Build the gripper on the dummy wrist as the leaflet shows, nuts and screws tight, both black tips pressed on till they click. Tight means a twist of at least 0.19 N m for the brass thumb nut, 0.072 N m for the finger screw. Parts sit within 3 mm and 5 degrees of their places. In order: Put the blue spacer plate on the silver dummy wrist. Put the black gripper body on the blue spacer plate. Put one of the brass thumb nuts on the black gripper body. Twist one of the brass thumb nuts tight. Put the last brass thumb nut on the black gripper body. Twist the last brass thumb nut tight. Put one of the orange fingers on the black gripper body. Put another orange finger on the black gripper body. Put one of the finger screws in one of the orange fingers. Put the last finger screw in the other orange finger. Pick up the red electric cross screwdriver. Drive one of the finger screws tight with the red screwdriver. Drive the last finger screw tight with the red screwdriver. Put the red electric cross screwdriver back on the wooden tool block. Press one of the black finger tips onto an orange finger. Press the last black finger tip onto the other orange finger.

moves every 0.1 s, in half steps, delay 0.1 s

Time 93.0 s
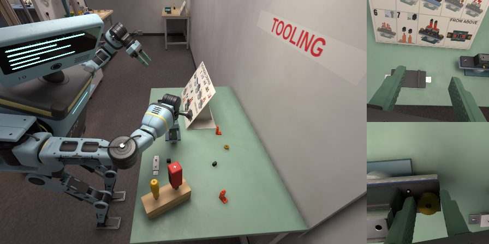C541 R491667411501600500529500404032e451621347 L453604499564577494492500400058e376604551

R500500500500394500500
R500500500500394500500
R500500500500396500500
R500500500500396500500
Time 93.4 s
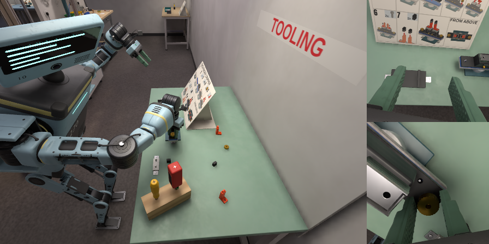C541 R492667411501600500589499454032e452619346 L453604499564577494492500400058e376604551

R500500500500396500500
R500498500500394500500
R500500500500394500500
R500500500500396500500
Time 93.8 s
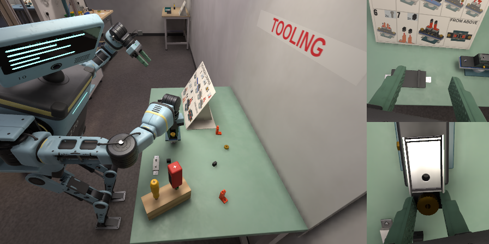C541 R492667411501600500595499532032e452618346 L453604499564577494492500400058e376604551

R500500500499396499500
R500500500499394499500
R500500500499394501500
R500500500499396501500
